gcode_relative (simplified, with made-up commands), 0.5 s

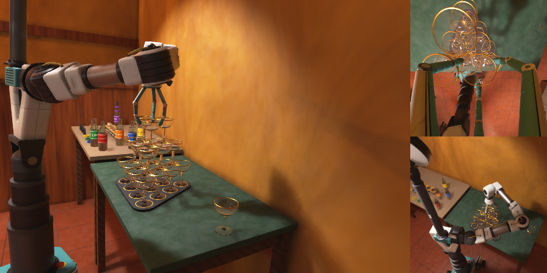R 404 -266 343, 0 0 -100, -73 -68 0, 83, tips 0 -48 199, 42 24 199, -41 24 200. Base. Camera -309 -1207 534, 74 65 -20, 67 -74 7

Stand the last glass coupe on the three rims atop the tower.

G91 G1 X-0.5 Y-4.2 Z26.5 A0.0 B0.0 C0.0 S93.1
M100 (thumb) 0.0 -5.4 0.0
M100 (index) 4.3 2.1 0.1
M100 (middle) -5.5 2.1 0.1
